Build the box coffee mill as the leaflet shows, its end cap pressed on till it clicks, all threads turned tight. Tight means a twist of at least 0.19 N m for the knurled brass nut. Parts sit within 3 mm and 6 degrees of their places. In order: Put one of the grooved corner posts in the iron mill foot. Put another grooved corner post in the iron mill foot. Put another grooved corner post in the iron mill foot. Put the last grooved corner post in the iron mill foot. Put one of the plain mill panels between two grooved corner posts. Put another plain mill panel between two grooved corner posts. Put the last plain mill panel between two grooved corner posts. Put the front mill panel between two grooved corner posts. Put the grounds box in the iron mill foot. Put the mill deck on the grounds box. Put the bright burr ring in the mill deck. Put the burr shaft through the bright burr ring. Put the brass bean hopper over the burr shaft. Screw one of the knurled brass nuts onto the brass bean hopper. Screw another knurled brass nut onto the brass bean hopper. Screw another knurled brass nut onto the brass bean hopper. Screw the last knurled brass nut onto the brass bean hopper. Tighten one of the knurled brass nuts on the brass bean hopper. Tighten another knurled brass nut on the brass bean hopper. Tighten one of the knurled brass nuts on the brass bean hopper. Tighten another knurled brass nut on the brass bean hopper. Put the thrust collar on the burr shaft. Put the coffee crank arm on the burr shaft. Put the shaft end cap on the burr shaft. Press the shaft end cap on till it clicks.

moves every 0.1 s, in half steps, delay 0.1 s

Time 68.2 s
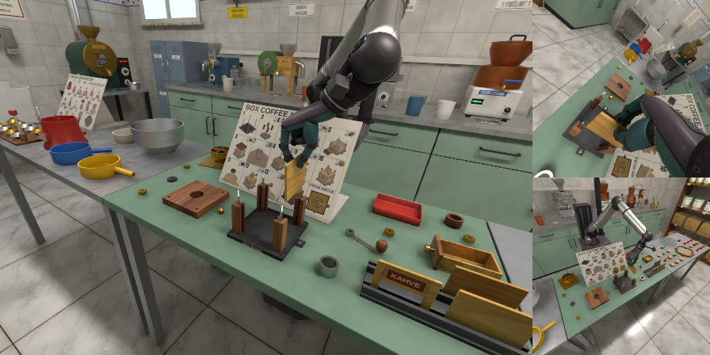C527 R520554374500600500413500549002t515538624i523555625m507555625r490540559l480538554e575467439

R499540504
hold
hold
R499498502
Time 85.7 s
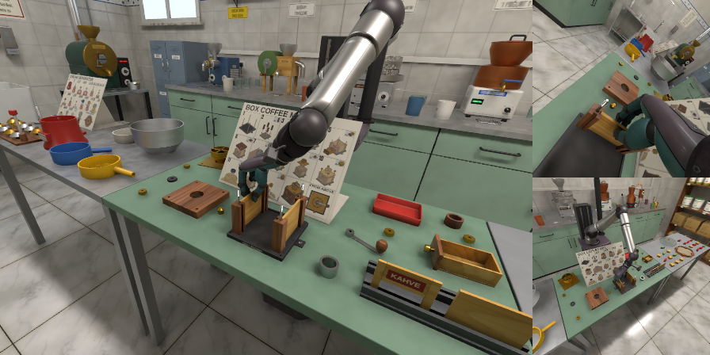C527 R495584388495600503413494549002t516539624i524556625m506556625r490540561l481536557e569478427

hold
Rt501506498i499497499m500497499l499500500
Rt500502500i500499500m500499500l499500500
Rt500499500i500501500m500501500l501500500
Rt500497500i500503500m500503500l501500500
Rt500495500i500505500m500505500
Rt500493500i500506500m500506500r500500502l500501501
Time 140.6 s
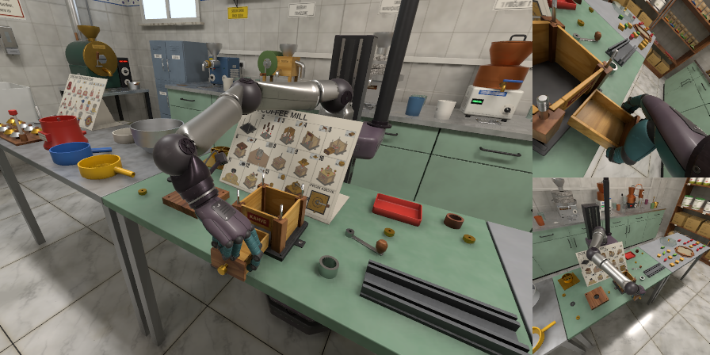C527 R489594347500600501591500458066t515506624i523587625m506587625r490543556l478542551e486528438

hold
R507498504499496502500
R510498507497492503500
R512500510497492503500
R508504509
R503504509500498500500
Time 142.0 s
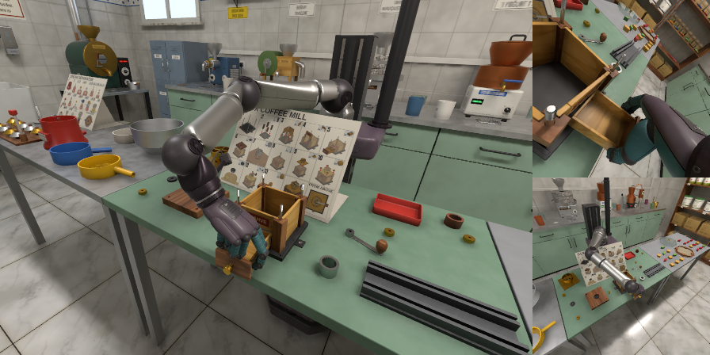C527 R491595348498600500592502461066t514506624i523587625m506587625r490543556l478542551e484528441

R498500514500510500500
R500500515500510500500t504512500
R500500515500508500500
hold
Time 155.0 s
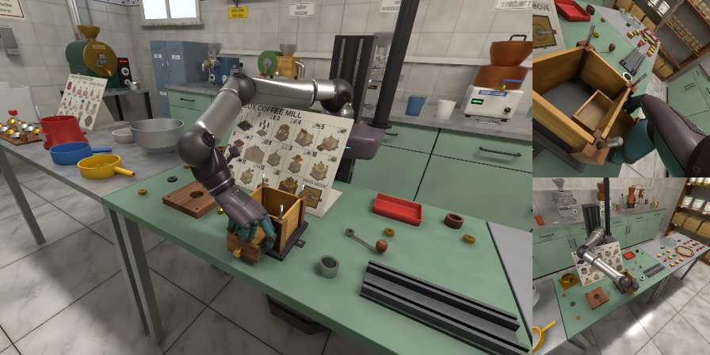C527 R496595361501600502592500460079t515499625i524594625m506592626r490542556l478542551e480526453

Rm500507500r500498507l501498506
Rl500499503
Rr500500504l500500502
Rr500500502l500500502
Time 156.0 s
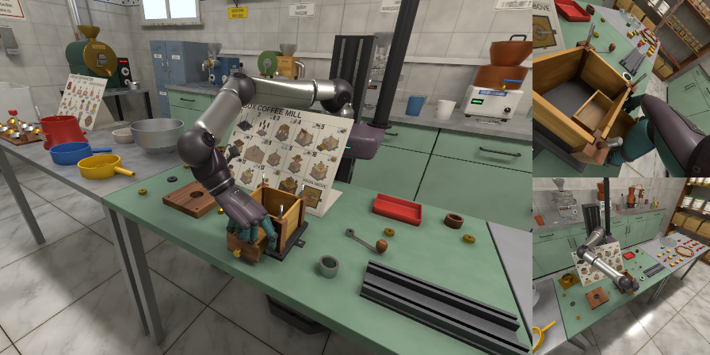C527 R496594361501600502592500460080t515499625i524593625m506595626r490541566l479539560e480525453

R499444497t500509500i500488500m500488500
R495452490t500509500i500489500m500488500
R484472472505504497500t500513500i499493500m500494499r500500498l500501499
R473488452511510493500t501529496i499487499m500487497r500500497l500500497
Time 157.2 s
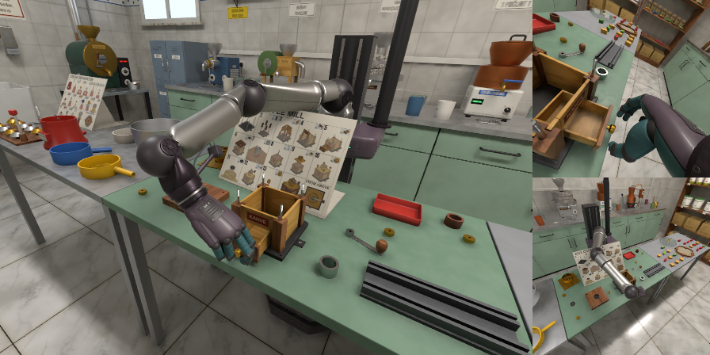C527 R488593349515597520581499441048t515515624i523578625m506579625r490540566l478539560e490530432

hold
hold
hold
hold
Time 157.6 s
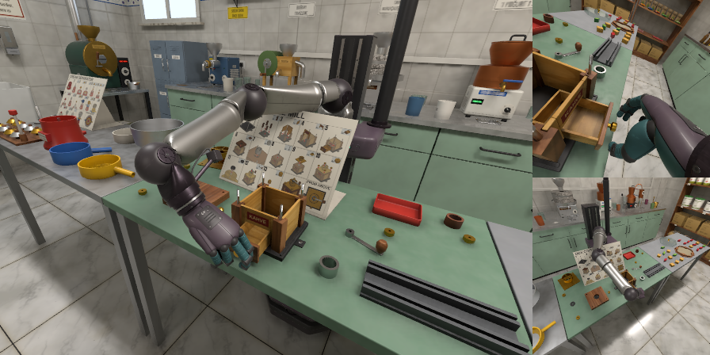C527 R488595349516596521579500439049t515515624i523578625m506579625r490540566l478539560e490531430

R512502510
R517502520e477498533
R521502534e468494548
R520500544e467494557
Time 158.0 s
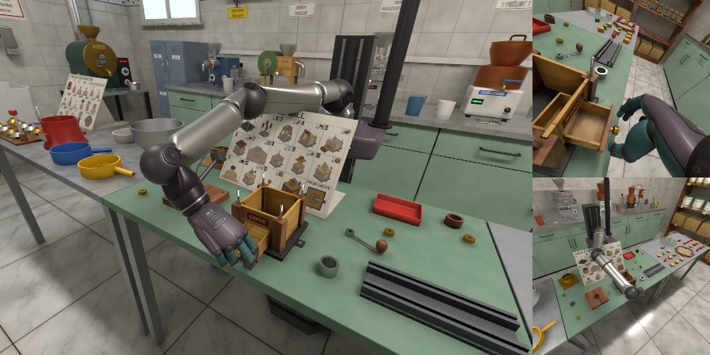C527 R491595350516596522580501440049t515515624i523578625m506579625r490540566l478539560e488530434

R520500550
R523500552
R525500546
R522500543
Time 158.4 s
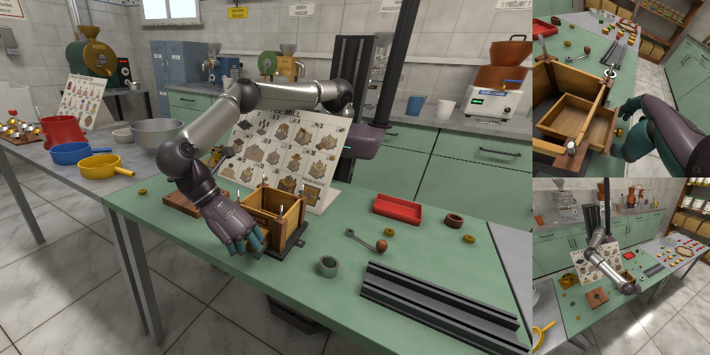C527 R495595358516596522580500440049t515515624i523578625m506579625r490540566l478539560e483528445

R516500535
R512500527
hold
hold
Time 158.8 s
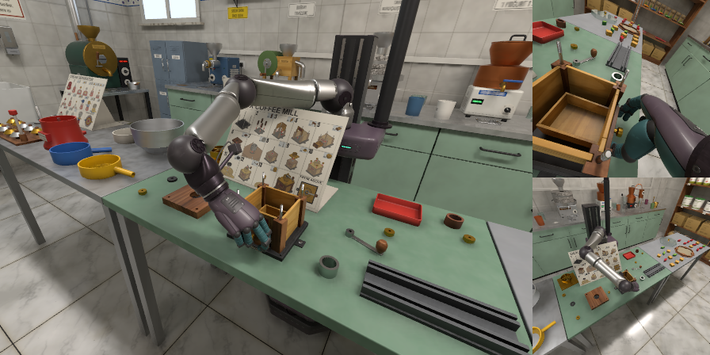C527 R497595363516596522580500440049t515515624i523578625m506579625r490540566l478539560e481526450

R497500497
R492500491
R493500489
hold
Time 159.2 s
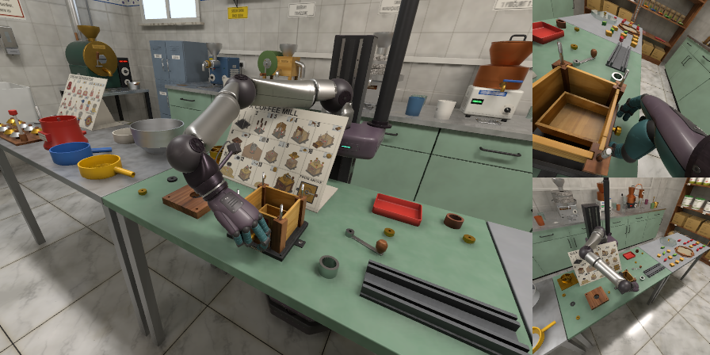C527 R496595362517596522579500439049t515515624i523578625m506579625r490540566l478539560e481527449

hold
hold
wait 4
Ri500502500m500499500
Rt500494501i499508501m499490497
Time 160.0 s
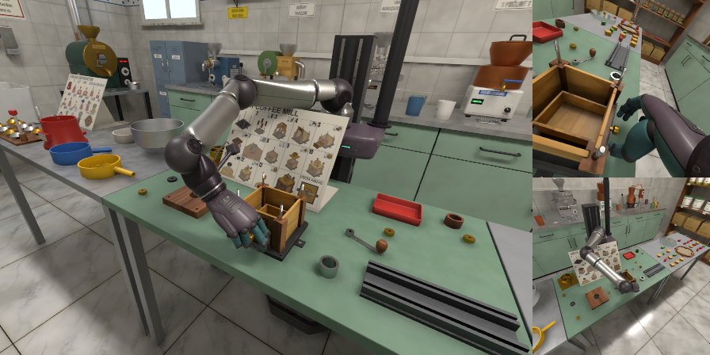C527 R496595361517596522579500439049t515515624i523578625m506579625r490540566l478539560e481527448

Rt500484501i496518501m498472479
Rt500477499i495522499m499467459
Rt500479498i494519497m501477460
Ri495511497m502492471
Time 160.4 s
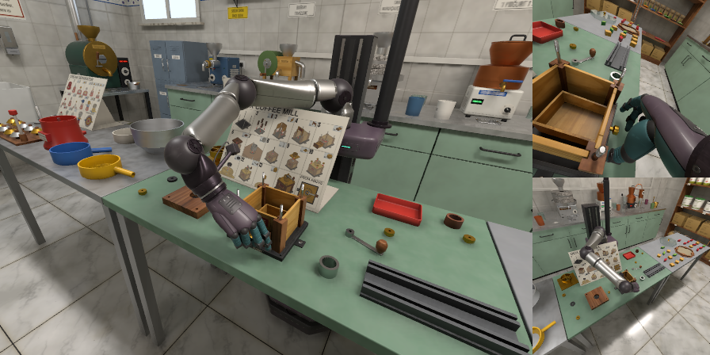C527 R496595361517596522579500439064t515494624i519601625m505545588r490540566l478539560e482527448

Rm501498490
Rm500499494
hold
Rm500500497
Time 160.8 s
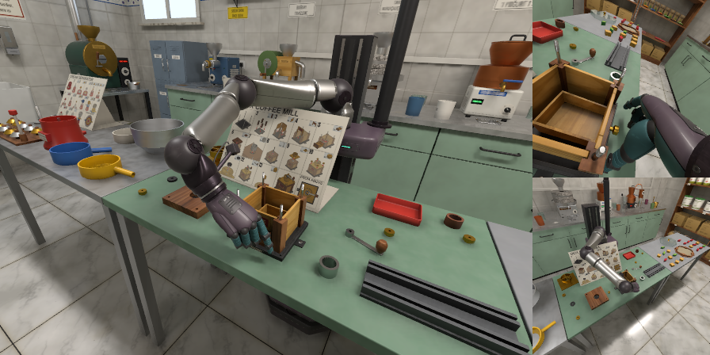C527 R496595361517596522579500439072t515488623i515606623m506543575r490540566l478539560e482527448

hold
R503498499t500510501i500490502
R496486492497492503500t500516501i500481502
R492476485494484504500t500515501
R489480482492480506500t500512500i500487500
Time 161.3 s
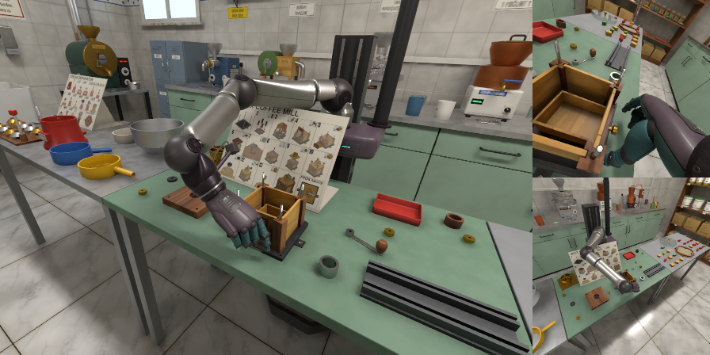C527 R495593360515597521582500442050t515502624i515589625m506543574r490540566l478539560e482526446

R491494482492482506500t500514500i500488500
R495504490494488504500t500514500i500488500
R499504496t500513500i500488500
Rt500510500i500495500
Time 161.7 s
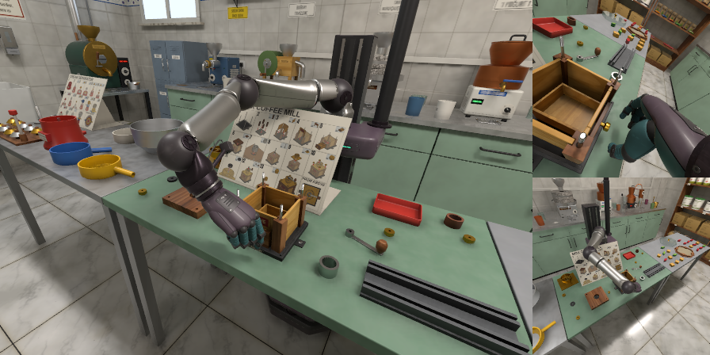C527 R493593358510598518586500449028t515517624i515576625m506543574r490540566l478539560e484526443

Rt500503500i500495500
Rt500502500
Rt500499500i500498500
R502500501t501508498i501491498m500500499r500500498l501500499
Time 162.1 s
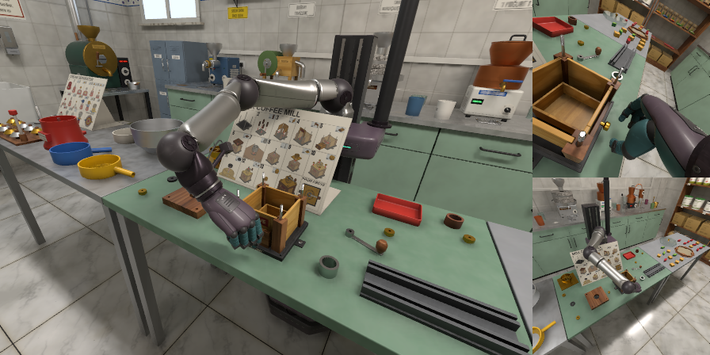C527 R493593358510598518586501449021t515521624i515571625m506543574r490540566l478539560e484526443

Rt500501500i500498500m500501500r500500499l501500500
Rt500508499i500492499m500500499r500500499l500500499
Rt499498501i499504501m500500501r500500501l500500501
hold
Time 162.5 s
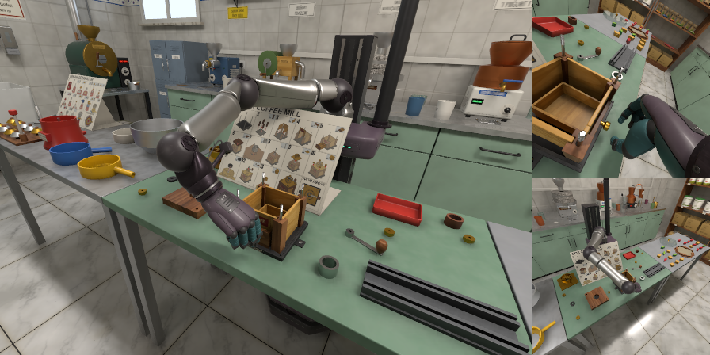C527 R493593358510598519586501449013t515527624i516565625m506543574r490540565l479539559e484526443

hold
R509510511
R515518524498500499500
R517518531
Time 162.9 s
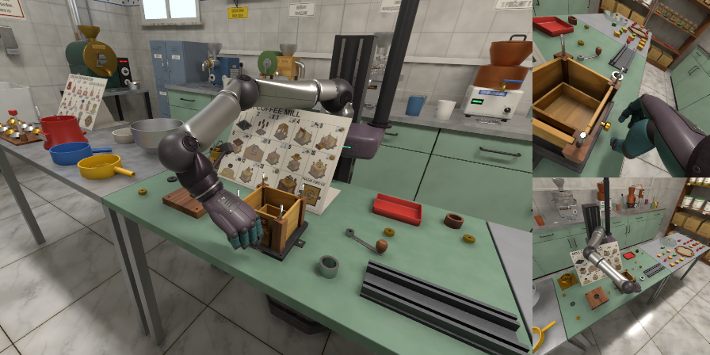C527 R494594359510598518586501450018t515524624i515570625m506543575r490540566l479539560e483526444

R514510528e488508525
R509504518
hold
hold
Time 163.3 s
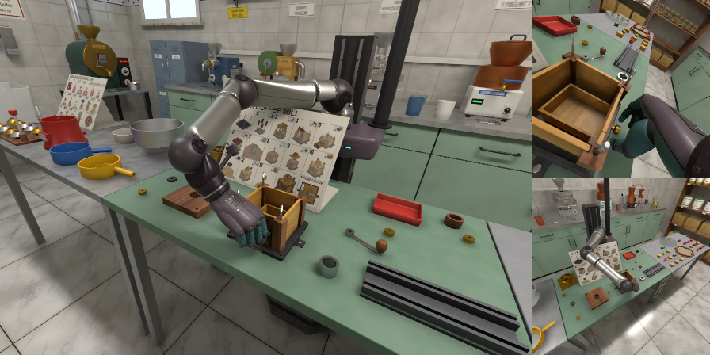C527 R496595362510598518586500449018t515524624i515570625m506543575r490540566l479539560e481527448

hold
Rt501506500i500495500
hold
Rt500506500i500495500
Rt500505500i500494500
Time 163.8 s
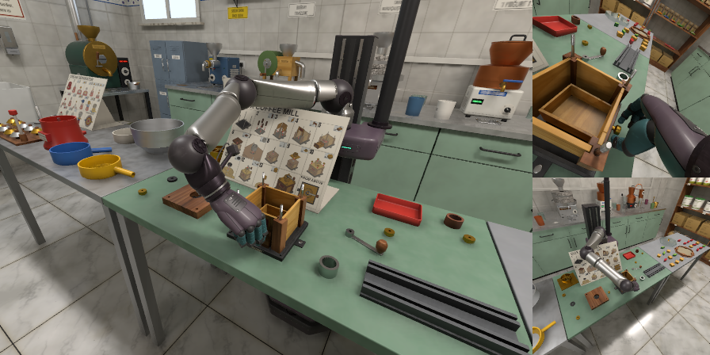C527 R496596362510598518586500449011t515529624i515566626m506543574r490540566l479539560e481527449

Rt500504500i500495500
Rt500504500i500494500
Rt500505500i501494500
Rt500501500i500498500
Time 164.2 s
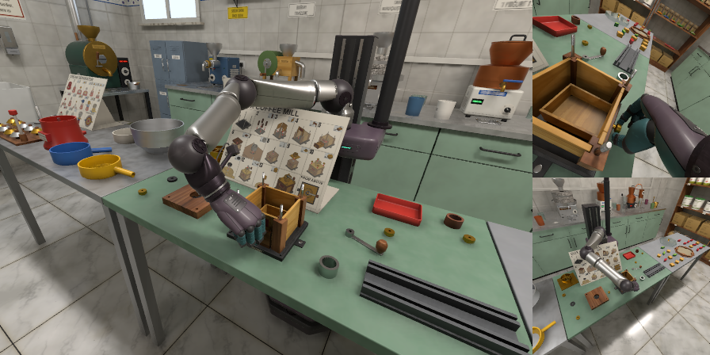C527 R496595362510598518586500449005t515532625i515561626m506543574r490540566l479539560e481527449

Rt501508497i502491497m500500499r500500499l500500499
Rt502515495i503484494m500500497r500500497l500500497
Rt502521492i504480491l501500497
Ri503482492m500500497r500500497
Ri502481492m500500497r500500497l501501497
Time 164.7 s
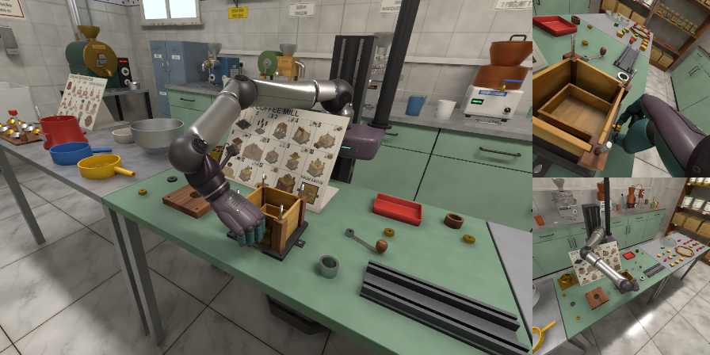C527 R496596362510598518586500449002t516534624i518559625m506543572r490540563l479539557e481527449

Rm500500497
Rm500500497r500500497
Rm500500497r500500497l500500498
hold
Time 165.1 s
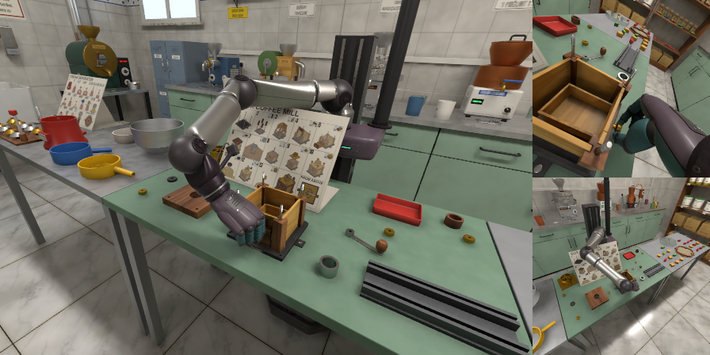C527 R496596362510598518586500449002t515534624i516559625m507544568r490540560l479540554e481527449

R499500502500504500500t503519493m500500497r500501497l500500498
R499500502500510500500
Rm500500497l500501498
hold
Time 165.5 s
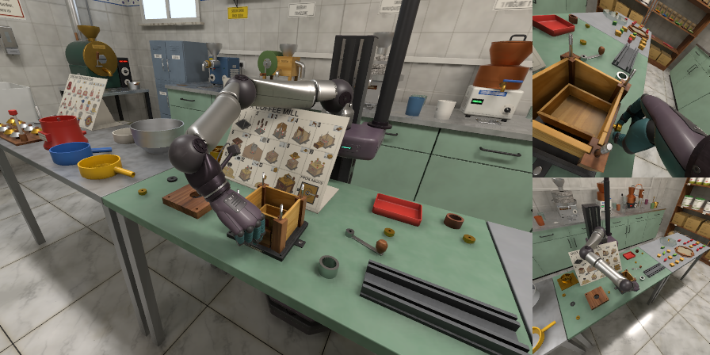C527 R496596362511598518584500446002t515534624i516559625m507544565r490541557l479540552e481526450

Rm500501498r500501499
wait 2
R499500504500502500500r499501499
R498500506
hold
R498500506
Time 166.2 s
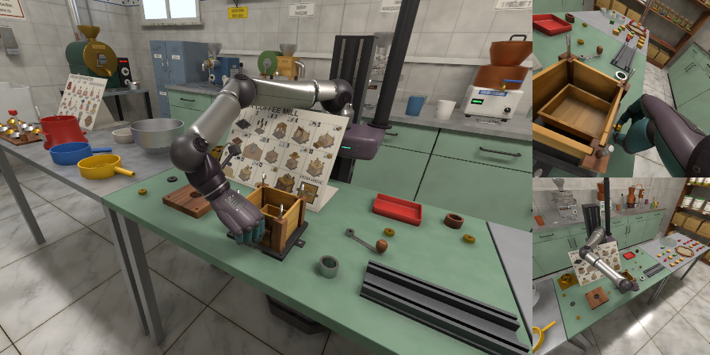C527 R496596362511598518584501445003t515534624i516559625m507545563r490542556l478541551e481526450

hold
hold
Rt502510497i502490497
Rt499500500i500499500
Rt500498500i500502500
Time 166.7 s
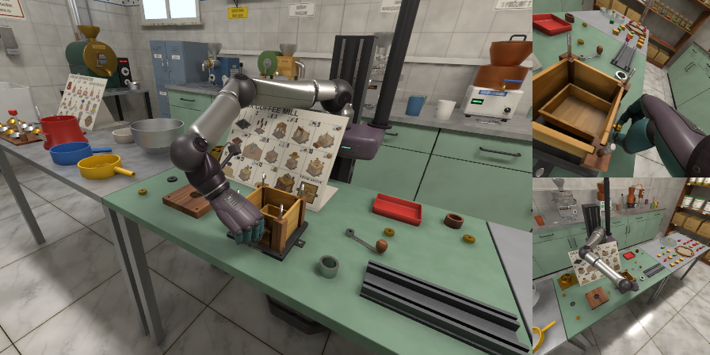C527 R496596362511598518584501445004t515534624i516560625m507545563r490542556l478541551e481526450

Rt500496500i500504500
Rt500491500i499509500m500500502r500499502l500499502
Rt500490500i499510500m500499505r501497503l501497503
Rt500493500i499507500m500499504r500498506l501498505
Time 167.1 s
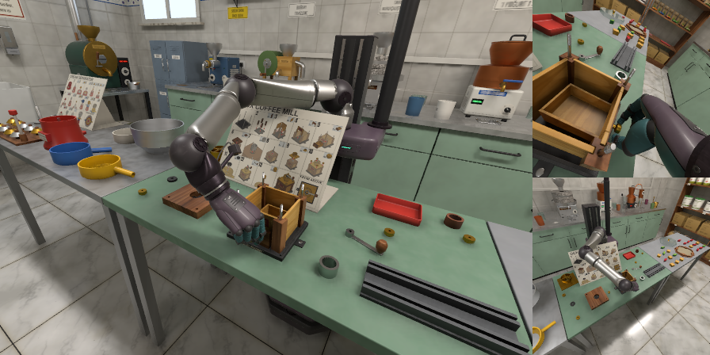C527 R496596362511598518584500445016t515526624i515568626m507544565r490541558l478540553e481526450

Rt500498500i500502500m500499507r500499504
Rm500501504r500500503
Rm499501504r500500502l500500502
Rm499500502r500500502
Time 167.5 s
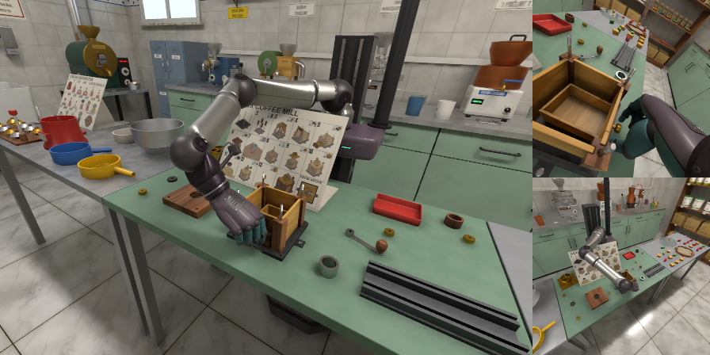C527 R496596362511598518584500445019t515523624i515570626m506544571r490540563l479539557e481526450

Rm500500502r500500502l500500502
Rm500500502r500500502
Rm500500502r500500502l501500502
Rr500500502
hold
R497496497
R492492487
R488488479
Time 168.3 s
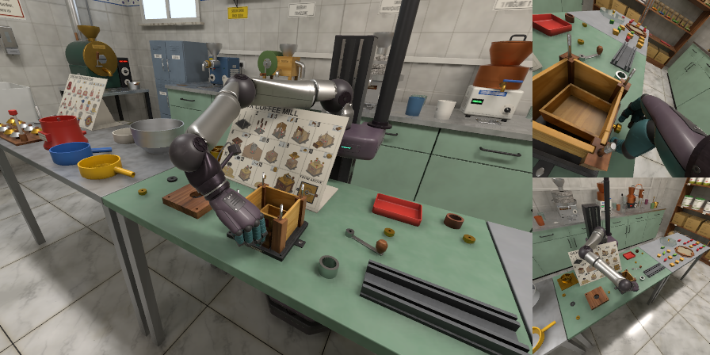C527 R495595362511598518584500445019t515523624i515570626m506544574r490540566l479539560e481526449

R488488473
R492490479
R495492488
hold
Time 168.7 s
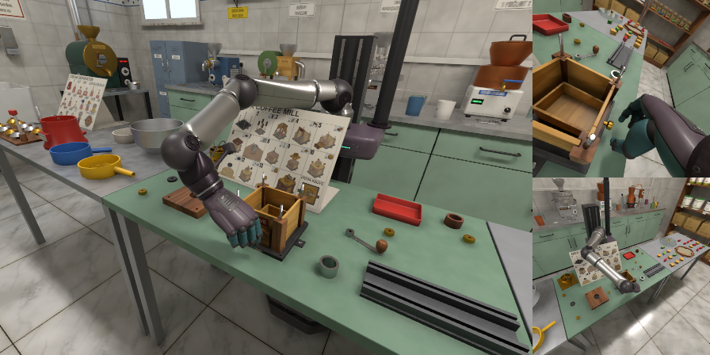C527 R493593358511598517584500445019t515523624i515570626m506544574r490540566l479539560e483526445

hold
hold
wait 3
R503488499
R503474499
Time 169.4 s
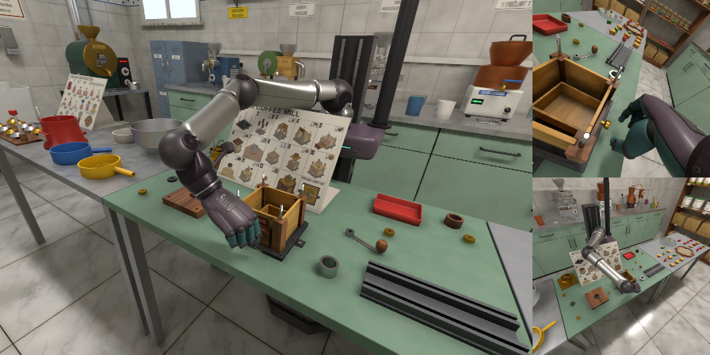C527 R493593358511598517584500445019t515523624i515570626m506544574r490540566l479539560e483526445

R502464501
R503466503
R501476503
hold
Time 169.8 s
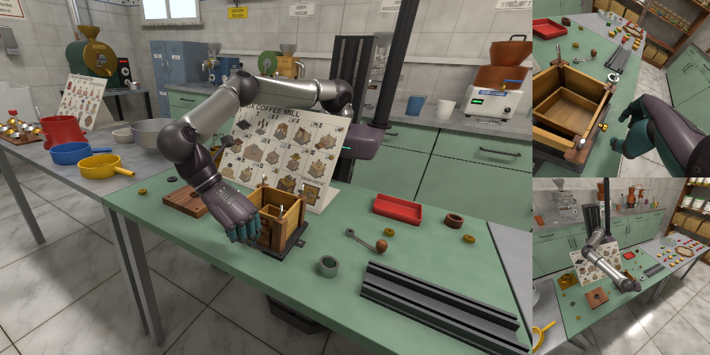C527 R493588358511598518584500445019t515523624i515570626m506544574r490540566l479539560e483523446

hold
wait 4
R503500503
hold
hold
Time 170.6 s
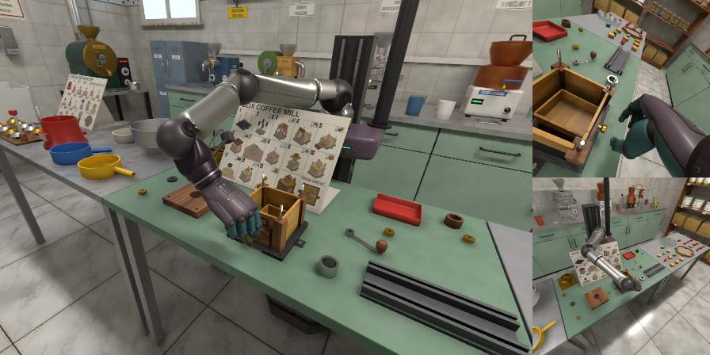C527 R493587358511598518584500445019t515523624i515570626m506544574r490540566l479539560e483523446

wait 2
Rt500496501i500505501m500500504
Rt500485502i500515502m499503521
Rt500473501i503526501m498525543
Rt500470498i507529498m499549546
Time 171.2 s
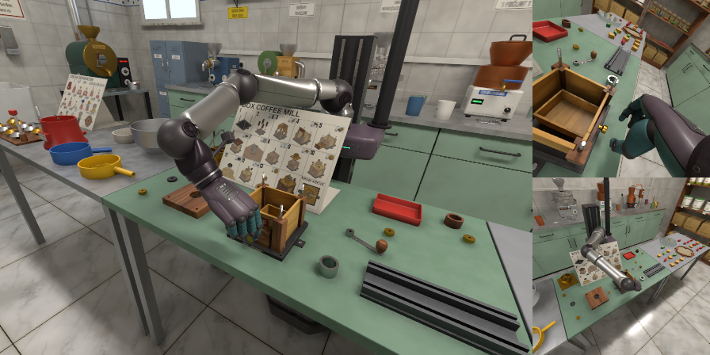C527 R493587358511598518584500445032t515515626i515580627m506543586r490540566l479539560e483523446

Rt500478497m499558530
Ri506510497m502538509
Rm502521500
hold
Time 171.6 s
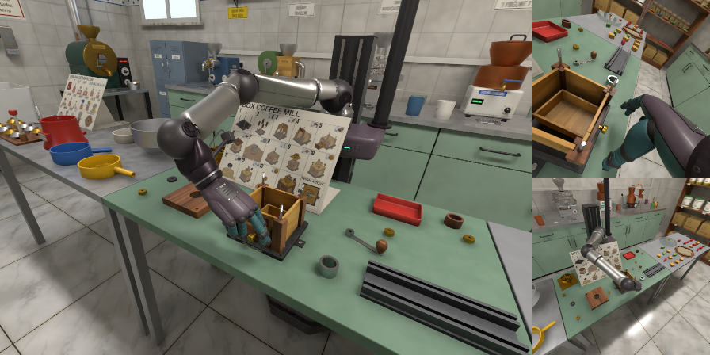C527 R493587358511598518584500445096t515489623i523603625m505601626r490540566l479539560e483523446

hold
Rm500501500
R502496501498502499500t500501500i500503499m500498500
R504478495498514499500
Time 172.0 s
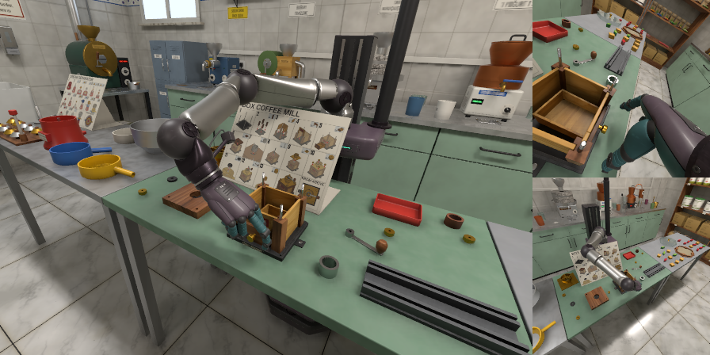C527 R493587358511598517583500445096t515489623i523601626m506606625r490540566l479539560e483523446

R507454490498528499500e492476525
R515432480497548501500e491452541
R522420471497562503500e494436546
R531416464496572505500
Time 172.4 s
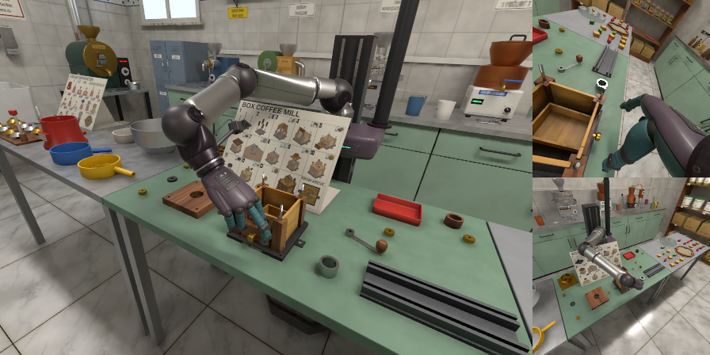C527 R495577354514598513568500426096t515489623i523602626m506605625r490540566l479539560e481515452

R536416461496576505500
R540420460496578505500
R543424463496578505500
R546428467498578506500
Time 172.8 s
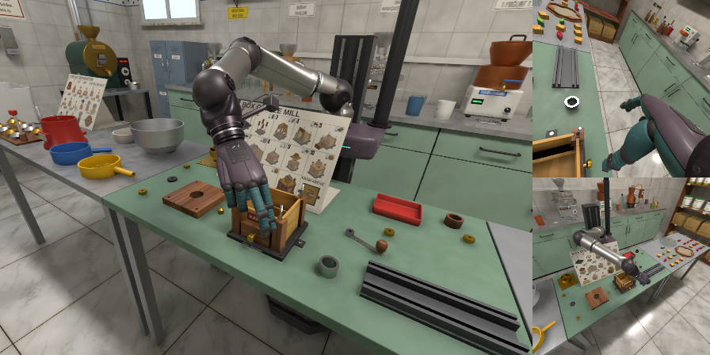C527 R502563347515599505528500404096t515489623i523602625m506604625r490540566l479539560e486495457

R552432468498578506500e600348482
R559436473500578506500e630346468
R566442479500578506500
R572454492500578506500
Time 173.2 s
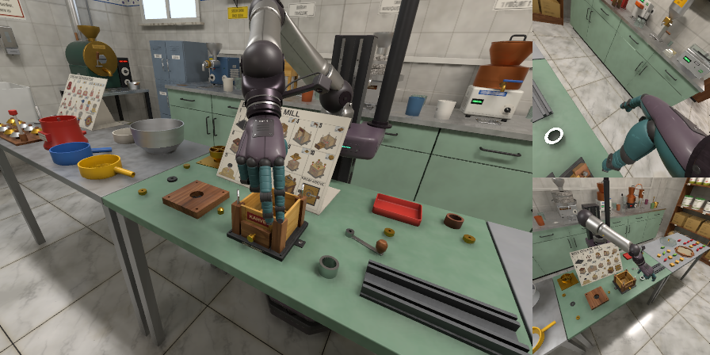C527 R511553341512599499481501402096t515489623i523602625m506604625r490540566l479539560e507469452

R577470503501580504500
R574492517503580505500e670428462
R566514530503580505500e637460464
R555534537504580506500
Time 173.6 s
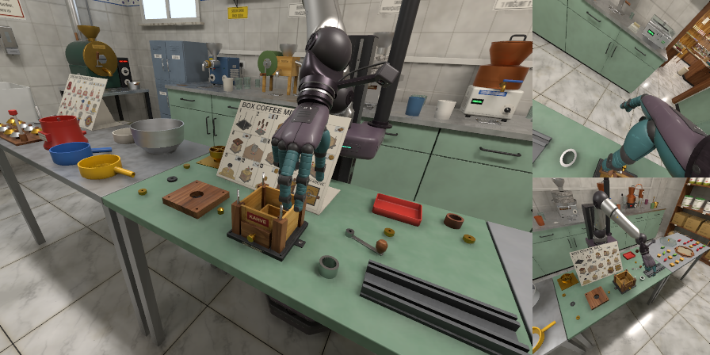C527 R524550343508600495438501421096t515489623i523603625m506604625r490540566l479539560e536454446

R548550541504580506500
R538562539504580506500
R532570538507580504500
R525576533508580502500
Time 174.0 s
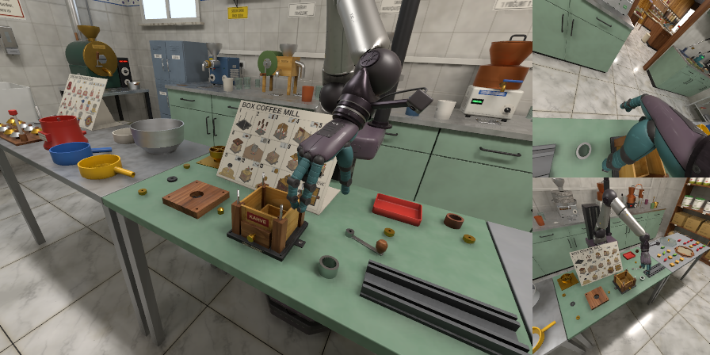C527 R531560349503600494409501459096t515489623i523603625m506604625r490540566l479539560e548455437

R520578529508578502500
R515580524508576502500e513560412
R511576518508570501500
R505568512506556500500
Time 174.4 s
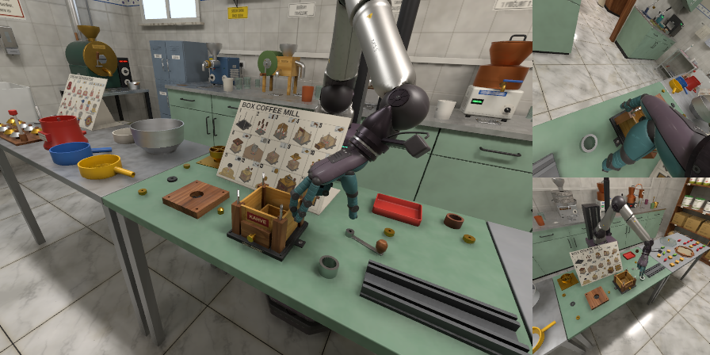C527 R534573353500600498400501504096t515489623i523603625m506604625r490540566l479539560e552464423

R502554507504538499500
R501534504
hold
hold
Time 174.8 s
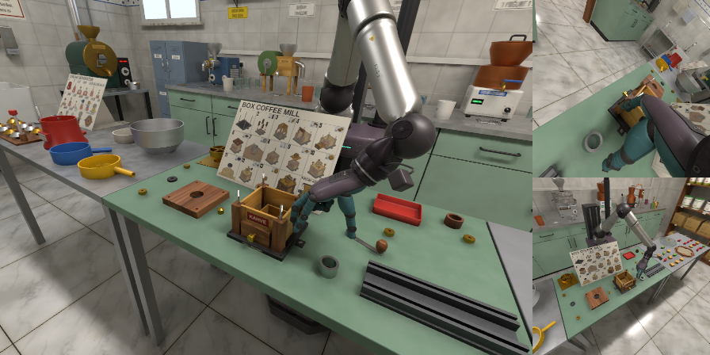C527 R535581354500600500402501521096t515489623i523603625m506604625r490540566l479539560e552470416

R499498502500500500500
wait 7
R499498504
hold
hold
R494498504
R492498506
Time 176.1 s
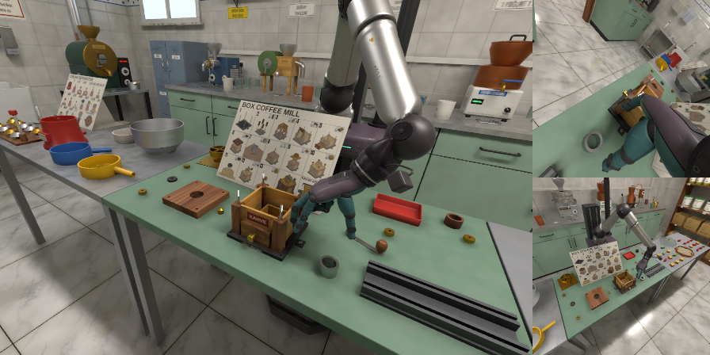C527 R534581354500600500402500521096t515489623i523603625m506604625r490540566l479539560e552470416

R489498507
R489498507
R489498509
R489498509
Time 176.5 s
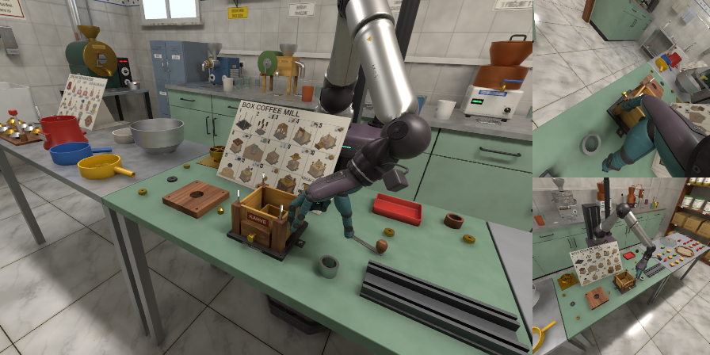C527 R533581355500600500402500521096t515489623i523603625m506604625r490540566l479539560e551469417

hold
hold
hold
R497498503
hold
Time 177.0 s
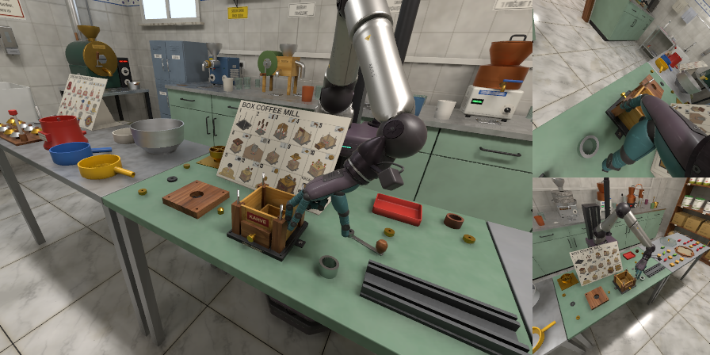C527 R532581355500600500402500521096t515489623i523603625m506604625r490540566l479539560e551469417

hold
hold
hold
R499500504m500501500
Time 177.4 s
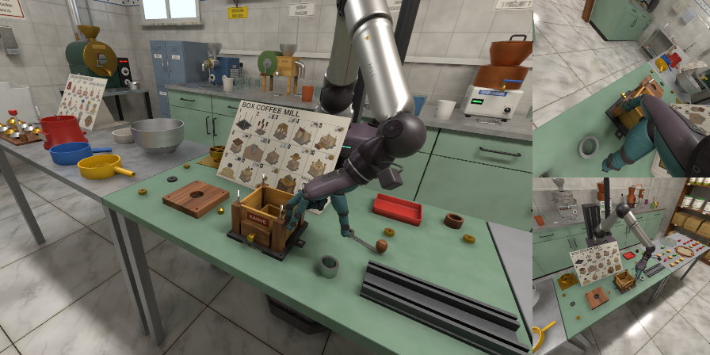C527 R532581355500600500402500521096t515489623i523603625m506603625r490540566l479539560e551469417

hold
Rm500502499
hold
hold
